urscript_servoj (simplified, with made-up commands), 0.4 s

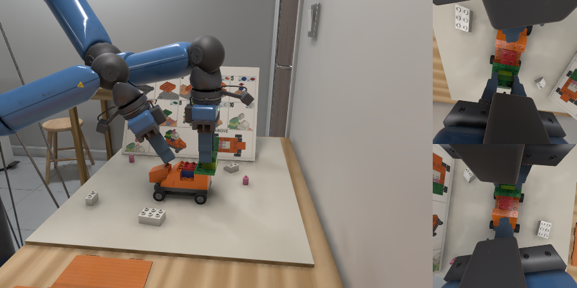R joints -30 4 107 -4 -82 8, 500 12 109, 45 18 -88, 38 -93 0, 0. L joints -20 33 70 0 -103 -155, 592 26 118, 0 0 -100, -9 100 0, 31. Torso joints 704. Base. Camera 743 -614 396, -18 92 -36, 98 20 1
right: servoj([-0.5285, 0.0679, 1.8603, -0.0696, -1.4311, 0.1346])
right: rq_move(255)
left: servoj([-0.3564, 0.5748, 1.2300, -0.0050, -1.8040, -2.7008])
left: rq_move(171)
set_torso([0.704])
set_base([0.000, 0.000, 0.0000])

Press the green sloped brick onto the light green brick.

right: servoj([-0.5268, 0.0713, 1.8701, -0.0680, -1.4457, 0.1324])
right: rq_move(146)
left: servoj([-0.3563, 0.5724, 1.2412, -0.0048, -1.8128, -2.7010])
left: rq_move(130)
set_base([0.000, 0.000, 0.0002])
